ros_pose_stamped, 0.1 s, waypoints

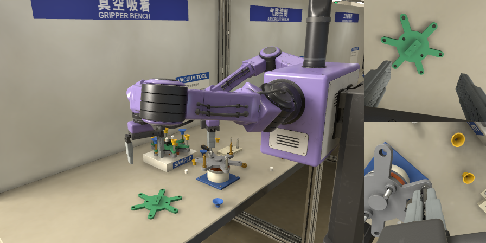R 456 -34 125, 0 0 -100, 77 -63 0, 8. L 449 337 197, 0 0 -100, 40 92 0, 94. Base. Camera -254 926 585, 64 -71 -29, -75 -67 -3
right_pose: {position: {x: 0.4565, y: -0.0344, z: 0.1247}, orientation: {x: 0.904, y: 0.428, z: 0.000, w: 0.000}}
right_gripper: {position: 0.0076}
left_pose: {position: {x: 0.4492, y: 0.3366, z: 0.1970}, orientation: {x: -0.204, y: -0.979, z: 0.000, w: 0.000}}
left_gripper: {position: 0.0940}
base: {forward: 0.0000, left: 0.0000, turn_left: 0.000}

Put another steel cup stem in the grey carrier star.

right_pose: {position: {x: 0.4562, y: -0.0347, z: 0.1251}, orientation: {x: 0.904, y: 0.428, z: 0.000, w: 0.000}}
right_gripper: {position: 0.0176}
left_pose: {position: {x: 0.4490, y: 0.3363, z: 0.1972}, orientation: {x: -0.196, y: -0.981, z: 0.000, w: 0.000}}
base: {forward: 0.0000, left: 0.0000, turn_left: 0.001}
